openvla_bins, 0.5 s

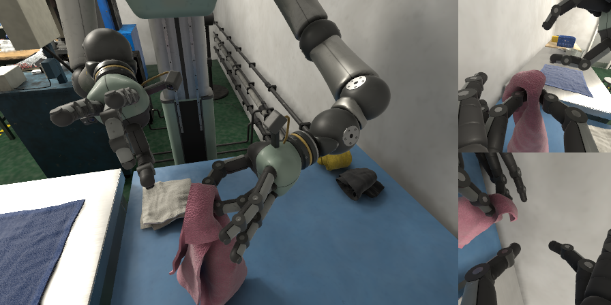R -114 18 293, 38 80 -46, -6 -48 -88, 43, tips 0 -31 145, 23 103 129, 0 29 146, -23 103 129. L -29 66 339, -87 43 -23, -45 -54 71, 1, tips 0 11 146, 23 -78 145, 0 -8 148, -23 -84 143. Base. Camera 1378, -2 -78 -62

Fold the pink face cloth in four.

95 128 147 149 117 68 86 128 128 128 128 128 128 128 128 128 128 128 128 133 113 132 128 131 131 0 128 128 128 128 128 128 128 128 128 128 128 128 128 128 128
